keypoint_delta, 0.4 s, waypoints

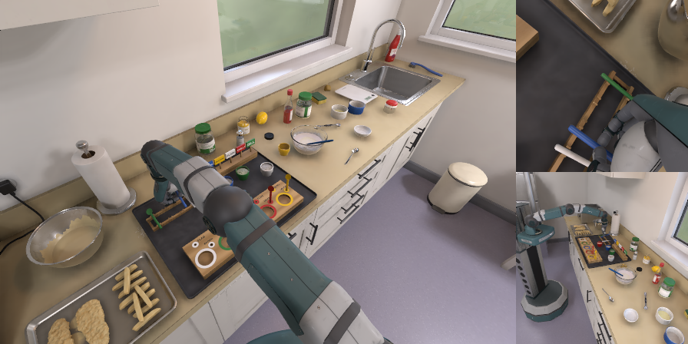R -281 689 571, 43 81 41, -73 57 -37, 0, tips 18 36 106, 19 54 108, 7 44 64. Base. Head -2 44. Camera 752, 0 70 71, 100 0 0

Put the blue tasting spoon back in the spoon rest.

R484528493494498508496499505t500503499i501496498m500500500 B500500500
